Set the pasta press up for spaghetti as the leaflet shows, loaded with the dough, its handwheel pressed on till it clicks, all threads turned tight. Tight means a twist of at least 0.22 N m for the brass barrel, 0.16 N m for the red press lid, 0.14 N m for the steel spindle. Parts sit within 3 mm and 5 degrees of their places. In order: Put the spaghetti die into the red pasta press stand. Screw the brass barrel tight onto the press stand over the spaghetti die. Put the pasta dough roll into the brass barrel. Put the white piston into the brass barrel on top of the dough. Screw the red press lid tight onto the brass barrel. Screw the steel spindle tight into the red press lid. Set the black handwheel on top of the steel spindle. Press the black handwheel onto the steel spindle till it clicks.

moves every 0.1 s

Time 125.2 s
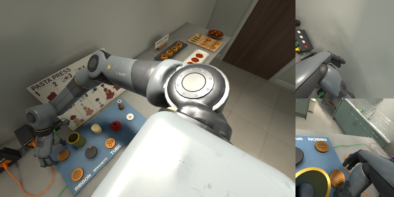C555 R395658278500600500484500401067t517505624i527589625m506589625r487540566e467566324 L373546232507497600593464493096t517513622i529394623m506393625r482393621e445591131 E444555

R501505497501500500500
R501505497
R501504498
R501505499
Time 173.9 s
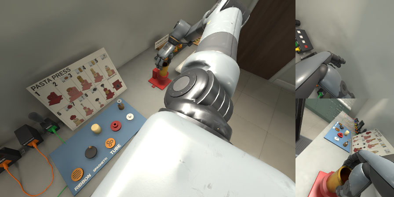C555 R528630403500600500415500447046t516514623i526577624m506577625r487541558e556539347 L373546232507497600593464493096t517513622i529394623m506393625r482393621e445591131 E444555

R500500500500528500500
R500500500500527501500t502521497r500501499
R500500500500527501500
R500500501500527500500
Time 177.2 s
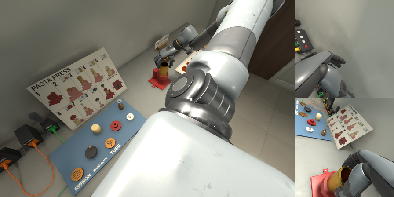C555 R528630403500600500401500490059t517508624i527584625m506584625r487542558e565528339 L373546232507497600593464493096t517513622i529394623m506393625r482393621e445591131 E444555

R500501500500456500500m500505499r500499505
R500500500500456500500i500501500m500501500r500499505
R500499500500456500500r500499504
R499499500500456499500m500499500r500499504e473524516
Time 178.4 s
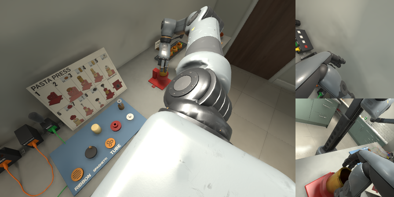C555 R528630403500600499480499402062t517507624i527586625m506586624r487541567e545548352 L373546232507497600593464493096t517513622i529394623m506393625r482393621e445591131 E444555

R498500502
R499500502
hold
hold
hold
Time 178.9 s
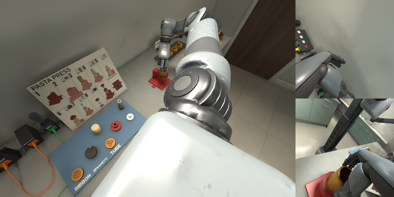C555 R528630403500600499480499402062t517507624i527586625m506586624r487541567e544548352 L373546232507497600593464493096t517513622i529394623m506393625r482393621e445591131 E444555

Rt500505500i500495500m500495500
hold
Ri500496500m500495500
Rt500504500i500495500m500495500
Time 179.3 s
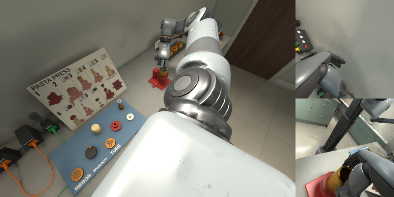C555 R528630403500600499480499402053t517511624i527581625m506581624r487541567e545548352 L373546232507497600593464493096t517513622i529394623m506393625r482393621e445591131 E444555

Rt500499500i500495500m500495500
Ri500495500m500495500
Rt500501500i500499500m500500501
Rt501509499i500497499m500497499r500500499
Rt501517498i499493499m500494498r500500497
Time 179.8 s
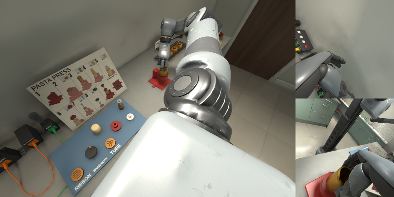C555 R528630403500600499480499402049t517512624i526578625m506577625r487541566e545548352 L373546232507497600593464493096t517513622i529394623m506393625r482393621e445591131 E444555

Rt501520497i499490498m500491497
R500500500500504500500r500500497
R500499499500511500500t502520497i499488498m500489497r500500497
R500499499500518500500r500500497
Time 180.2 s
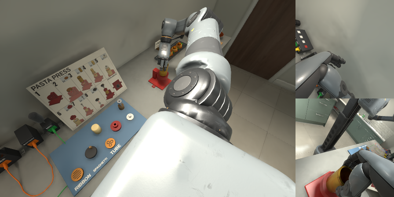C555 R528630403501600499472500404046t515514623i526577624m506576624r487541562e546548352 L373546232507497600593464493096t517513622i529394623m506393625r482393621e445591131 E444555

R500500500500524501500m500489498r500500497
R499499500500524501500
R499499500500517500500t506520497r500501497
R500500500500494500500
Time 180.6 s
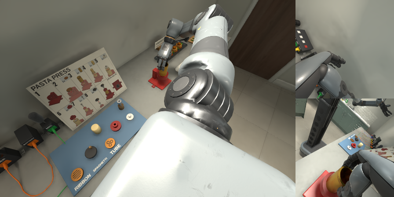C555 R528630403500600499445500417046t512513623i526576624m506577625r487541559e550546350 L373546232507497600593465493096t517513622i529394623m506393625r482393621e445591131 E444555

Rt509521497i499490499m500489497r500501498
hold
hold
hold
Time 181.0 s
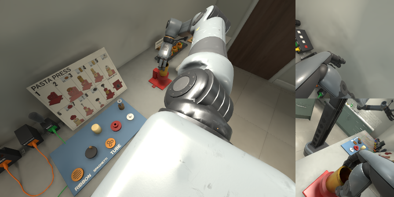C555 R528630403500600500454500411046t517513624i526576625m506576625r487542557e549547351 L373546232507497600593464493096t517513622i529394624m506393625r482393621e445591131 E444555

R501500499500508500500
R501500499500515500500
R502500499500517500500
R500500500500516500500
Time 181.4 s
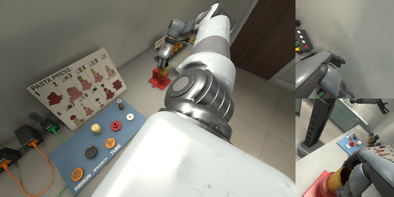C555 R528630403500600500440500420046t514513623i526575625m506577625r487542557e552545349 L373546232507497600593464493096t517513622i529394624m506393625r482393621e445591131 E444555

R500500501500511500500
hold
Rt510521497r500501499
hold
Rt511521497
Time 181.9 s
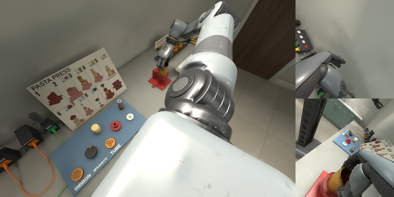C555 R528630403500600499434500425046t513514623i526575625m506577625r486543556e554544349 L373546232507497600593464493096t517513622i529394623m506393625r482393621e445591131 E444555

hold
Rt508516499i499493499m500491498
Rt502505500i500498500m500497500
Rt499500500i500501500m500501500
Rt499499500i500501500m500501500
Rt499498500i500501500m500502500
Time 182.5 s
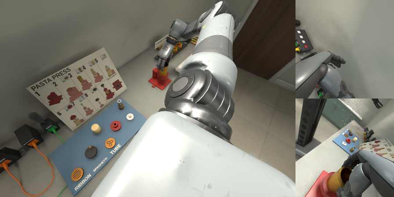C555 R528630403500600500433500426050t513512623i526577625m506579625r486543556e554544349 L373546232507497600593464493096t517513622i529394624m506393625r482393621e445591131 E444555

Rt500498500i500502500m500502500
Rt501495500i501507500m500505500r500499502
Rt502493500i501511500m500508500r500499505
Rt503496500r500499505
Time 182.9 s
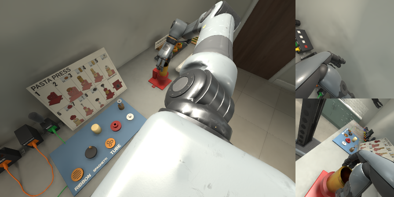C555 R528630403500600500432500426063t514506623i527586625m506586625r487542560e554544349 L373546232507497600593464493096t517513622i529394623m506393625r482393621e445591131 E444555

Ri500503499r500499505
Rt502500500r500499505
Ri500499500r500499505
hold
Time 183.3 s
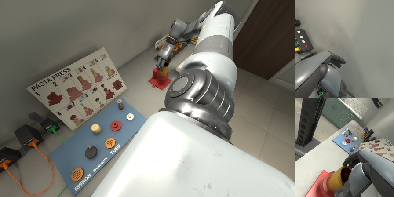C555 R528630403500600500432500426065t516506623i527587625m506588625r487540566e554544349 L373546232507497600593464493096t517513622i529394624m506393625r482393621e445591131 E444555

hold
hold
R500488500t500502500m500499499
R499476499t501507500i500497500m500497499r500500499
R497467497499504498500t500503500i500498500m500498500r500500501
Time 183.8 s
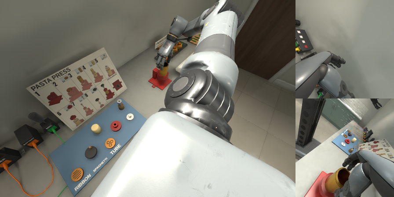C555 R528625403500600500432500426062t517508623i527587625m506586624r487540566e555540347 L373546232507497600593464493096t517513622i529394623m506393625r482393621e445591131 E444555

R493466493497508497500t500504500i500498500m500498500r500499500
R484475485495512496500t500499500i500499500r500500501
R475489478493514495500
R470499475492516495500t500499500i500499500
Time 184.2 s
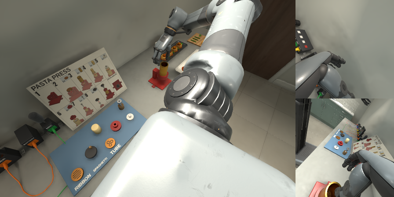C555 R521615397506600493421500439058t517510623i527585625m506585624r487540567e559533344 L373546232507497600593464493096t517513622i529394623m506393625r482393621e445591132 E444555

R469505473492516495500
R468509472492516496500
R467510471492517497500r500500499
R466511470491517497500
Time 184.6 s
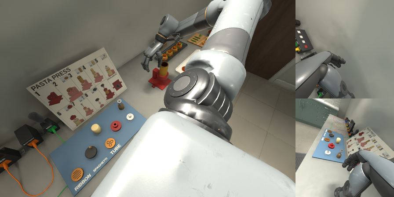C555 R507618384509597479408500460058t517510623i527584625m506585624r487540567e561530342 L373546232507497600593464493096t517513622i529394624m506393625r482393621e445591131 E444555

R466512469491516498500
R465514468491516499500
R464515467491516499500
R463515466492515499500
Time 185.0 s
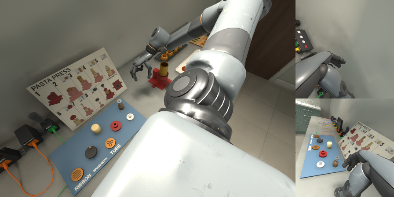C555 R492624369505593464401500484058t517510623i527584625m506585624r487540566e561530342 L373546232507497600593464493096t517513622i529394623m506393625r482393621e445591131 E444555

R462515466492515500500
R462514466492514501500
R463514466492513501500
R463514466493512502500
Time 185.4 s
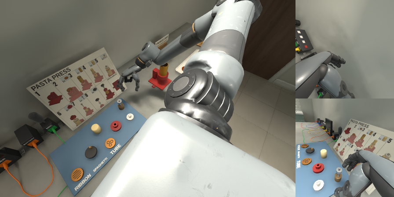C555 R475630354497588453400499506058t517510623i527584625m506584624r487540566e559534345 L373546232507497600593464493096t517513622i529394623m506393625r482393621e445591131 E444555

R462514465494512502500e489511508
R462514465494511501500e487513509
R462514466494510501500e484518510
R462514465494509502500e486524509
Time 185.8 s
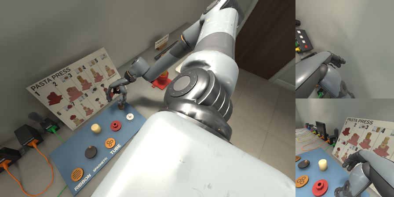C555 R457637338487583445403499523058t517510623i527584625m506584624r487540566e553540349 L373546232507497600593464493096t517513622i529394623m506393625r482393621e445591131 E444555

R463513466495508502500e488531507
R464514467495507501500e490540504
R466513470496506501500
R472511476497505501500
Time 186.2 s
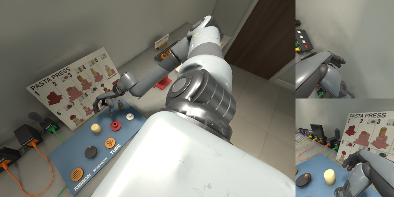C555 R442642323480578441405500533058t517510623i527584625m506584624r487540566e548556351 L373546232507497600593464493096t517513622i529394623m506393625r482393621e445591131 E444555

R480509483498504501500
R490506491
hold
R500500501500500500500
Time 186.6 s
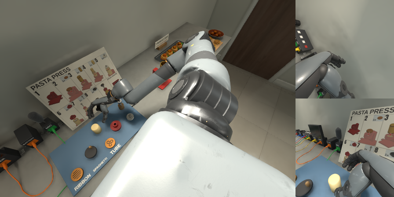C555 R436645318477577440407500536058t517510623i527584625m506584624r487540566e546565350 L373546232507497600593464493096t517513622i529394623m506393625r482393621e445591131 E444555

hold
hold
R496509493t500503500i500497500m500497500
R492518486t500505500i500495500m500495500
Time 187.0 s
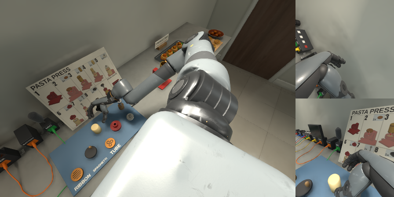C555 R435646317477577440407501536057t517510624i527583625m506584624r487540566e546566350 L373546232507497600593464493096t517513622i529394624m506393625r482393621e445591131 E444555

R492520484t500505500m500495500
R493519485501500501500t500504500i500495500m500495500
R495514489t500504500i500495500m500495500
R498508494500500500500t500504500i500495500m500495500
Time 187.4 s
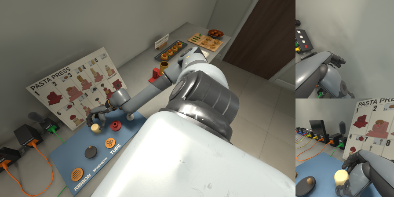C555 R432654311477577440407500536045t517516624i526577625m506577624r487540566e544578346 L373546232507497600593464493096t517513622i529394623m506393625r482393621e445591131 E444555

R499503497t500504500i500495500m500495500
Rt500504500i500495500m500495500
Rt500504500i500495500m500495500
Rt500499500i500499500m500501500
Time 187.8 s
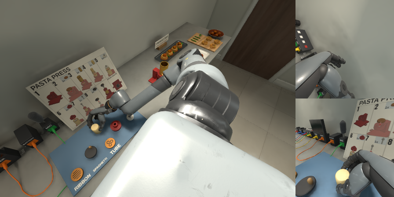C555 R432655310477577440407500536037t517518624i526572625m506572625r487540566e544579346 L373546232507497600593464493096t517513622i529394624m506393625r482393621e445591131 E444555

Rt500503500i500499500m500500499r500500499
Rr500500498
Rt500505500i500497500m500498500r500500497
Rt500504499i500497499
R500499500i500496499m500497500r500501498
R501491500
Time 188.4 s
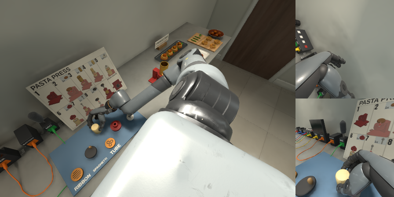C555 R432655310477577440407500536035t517520623i526571625m506571624r487541563e544578346 L373546232507497600593464493096t517513622i529394623m506393625r482393621e445591131 E444555

R502482502
R506475510
R512472519500499500500
R519473528
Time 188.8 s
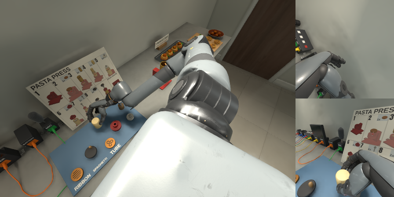C555 R436644316477577440406500535034t517520623i526571625m506571624r487541563e546568349 L373546232507497600593464493096t517513622i529394623m506393625r482393621e445591131 E444555

R524475535
R527478538
R527479539500499500500
R528481540
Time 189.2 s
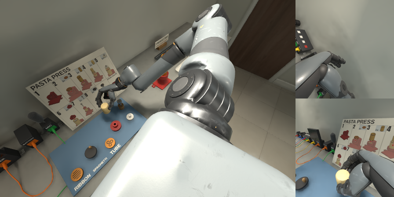C555 R447634333477577440406499535034t516520623i526570625m506570624r487541563e550546350 L373545232507497600593464493096t517513622i529394623m506393625r482393621e445591131 E444555

R530482539
R531483538
R532483538499499500500
R532484538
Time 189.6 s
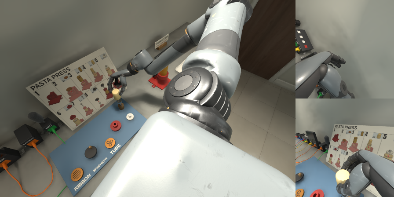C555 R461626350478576440406499534034t516520623i526570625m506570624r487541563e556535346 L373546232507497600593464493096t517513622i529394623m506393625r482393621e445591131 E444555

R532485538500499500500
R533485536
R534484536500499499500
R535484535
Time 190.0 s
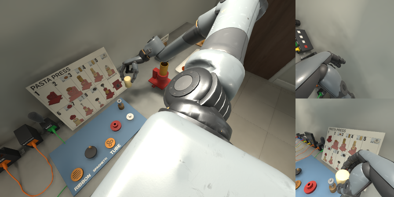C555 R476619367479577440406500533034t516520623i526570625m506570624r487541563e560531343 L373546232507497600593464493096t517513622i529394623m506393625r482393621e445591131 E444555

R536485534500499500500
R537486534
R537486533t502503500i500499500
R538487532500499500500
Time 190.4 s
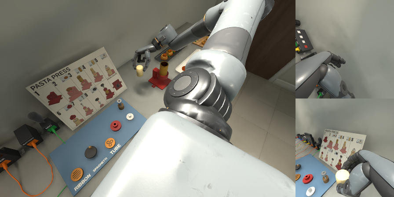C555 R492613381479577439405500532034t517520623i526571625m506570624r487541563e562530342 L373546232507497600593464493096t517513622i529394624m506393625r482393621e445591131 E444555

R539487531
R540487531
R541489530
R541490529500499500500
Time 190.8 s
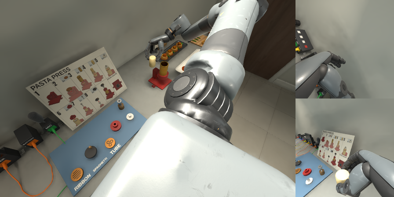C555 R510608395479577439405499532034t518520623i526571625m506570624r487541563e561532343 L373546232507497600593464493096t517513622i529394624m506393625r482393621e445591131 E444555

R541492529
R538496527t499503500i500498500
R534500523
R525507516
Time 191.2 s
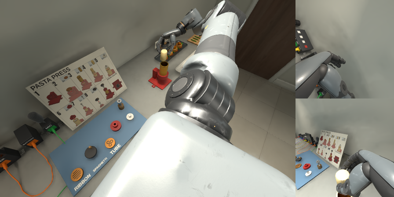C555 R526606406479577439405499531033t517520624i526571625m506570624r487541563e556543347 L373545232507497600593464493096t517513622i529394623m506393625r482393621e445591131 E444555

R517512510
R508509505
hold
hold
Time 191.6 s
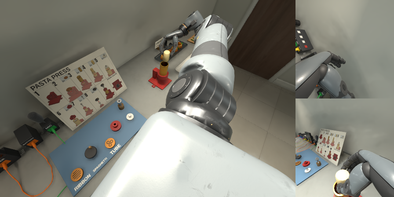C555 R529610408480577439405499531033t517520624i526570625m506570624r487541563e553552349 L373546232507497600593464493096t517513622i529394624m506393625r482393621e445591131 E444555

hold
hold
hold
R499501497500499499500
R497503494
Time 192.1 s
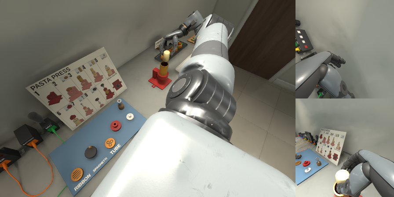C555 R529610407481577439405500530033t517520624i526570625m506570624r487541563e553550349 L373545232507497600593464493096t517513622i529394623m506393625r482393621e445591131 E444555

R496505493
R497506493
R498507495
R499508498t502504499m500498499
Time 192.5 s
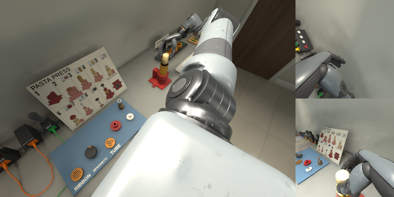C555 R528612405481577439405500530033t517520624i526570625m506570624r487541563e555547348 L373546232507497600593464493096t517513622i529394623m506393625r482393621e445591131 E444555

R499510499
R500511500
R500512500
R500513499t500503500i500498499m500499500
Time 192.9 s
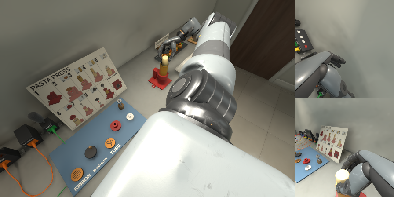C555 R528617405481577439405500530033t518521623i526571625m506570624r487541563e554550349 L373546232507497600593464493096t517513622i529394623m506393625r482393621e445591131 E444555

R500511500
R500507500
R500503500
hold
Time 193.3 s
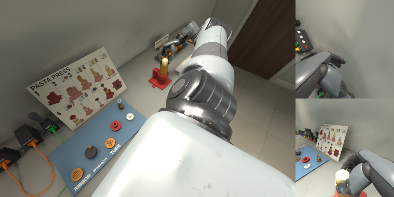C555 R528621404481577439405500530033t517520624i526570624m506570624r487541563e553553349 L373546232507497600593464493096t517513622i529394623m506393625r482393621e445591131 E444555

hold
hold
Rt500502500i500499500m500499500
Rt500499500i500500501m500499500
Ri500501500m500501500
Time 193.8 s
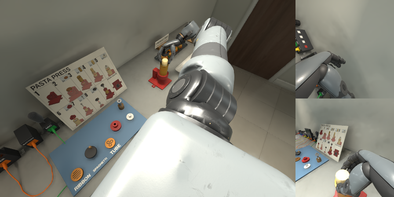C555 R528621405481577439405500530034t517520624i526571625m506570624r487541563e553553349 L373546232507497600593464493096t517513622i529394623m506393625r482393621e445591131 E444555

Rt500498500i500502500m500502500
Rt500498500i500503500m500503500
Rt500496500i501505500m500506500r500500501
Rt500495500i501507500m500508500r500499502
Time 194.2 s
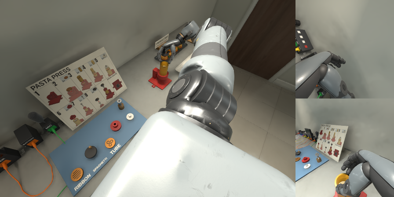C555 R528621405481577439405500530040t517517624i526574625m506574624r487541563e553553349 L373546232507497600593464493096t517513622i529394624m506393625r482393621e445591131 E444555

Rr500499503
hold
Rr500500502
Ri500501500
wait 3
